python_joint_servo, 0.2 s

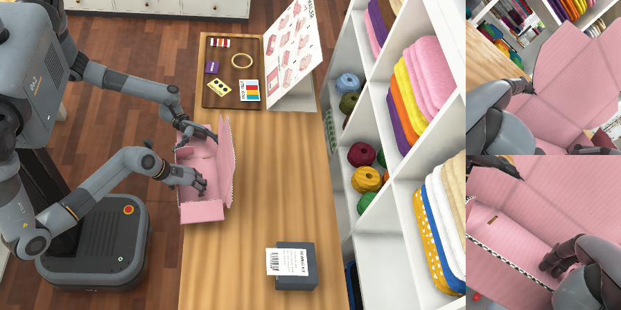R joints -1 25 -50 110 -17 -65 57, 455 -68 835, 6 1 -100, 100 6 6, 75, tips 17 2 124, 28 92 125, 6 95 124, -17 92 121. L joints -7 14 -12 90 112 -41 -16, 489 44 872, 5 -100 -4, -100 -5 -3, 96, tips 17 33 109, 31 -125 111, 6 -125 112, -20 -126 109. Torso joints 745. Base. Camera 552 -704 1991, 4 55 -83, 100 1 5
right.servo_j([-0.010, 0.442, -0.869, 1.926, -0.301, -1.134, 0.991])
right.gripper.move(0.075)
right.move_thumb(0.017, 0.002, 0.124)
right.move_index(0.028, 0.092, 0.125)
right.move_middle(0.006, 0.095, 0.124)
right.move_ring(-0.017, 0.092, 0.121)
left.servo_j([-0.130, 0.242, -0.203, 1.575, 1.956, -0.721, -0.278])
left.gripper.move(0.096)
left.move_thumb(0.017, 0.033, 0.109)
left.move_index(0.031, -0.125, 0.111)
left.move_middle(0.006, -0.125, 0.112)
left.move_ring(-0.020, -0.126, 0.109)
torso.move(0.745)
base.move(0.000, 0.000, 0.000)

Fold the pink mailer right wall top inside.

right.servo_j([-0.008, 0.409, -0.867, 1.901, -0.304, -1.166, 1.015])
right.move_thumb(0.017, 0.001, 0.124)
right.move_middle(0.006, 0.092, 0.125)
right.move_ring(-0.017, 0.093, 0.121)
left.servo_j([-0.073, 0.264, -0.209, 1.532, 1.954, -0.761, -0.250])
left.move_thumb(0.017, 0.027, 0.113)
left.move_index(0.031, -0.123, 0.112)
left.move_middle(0.006, -0.126, 0.112)
